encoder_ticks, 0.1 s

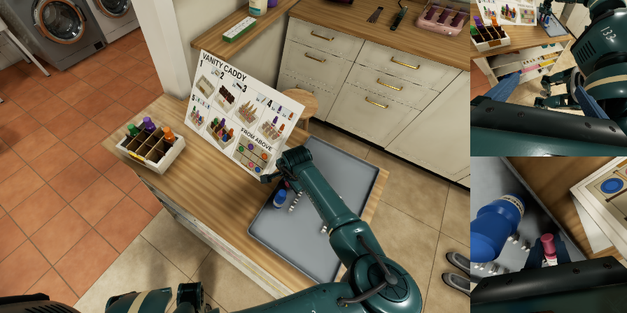R joints 63 86 -80 92 -104 67 -100, 407 -559 873, 14 -17 -98, 93 36 7, 23. L joints 0 69 45 128 -37 97 -25, 241 258 1183, 0 -81 -59, -99 -9 13, 110. Torso joints 405. Base. Camera 118 -336 1542, 53 -7 -84, -15 -99 -1
2764,3023,1141,3094,863,2806,907,23,2043,2836,2559,3508,1628,3151,1760,110,405,0,0,2048

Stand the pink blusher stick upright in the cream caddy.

2799,3041,1181,3121,887,2886,905,0,2043,2836,2558,3508,1628,3152,1760,110,405,0,0,2048
